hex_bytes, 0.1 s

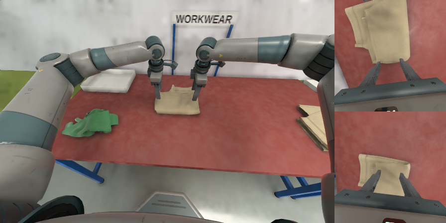R 159 410 524, 1 98 20, -7 20 -98, 69. L -48 410 538, 1 98 20, -7 20 -98, 70. Base. Head 5 47. Camera 520, 0 73 68, 100 0 0

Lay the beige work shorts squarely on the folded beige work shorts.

8108927FA8207FD7FD75480A8997F78277FB80674A800800800800800
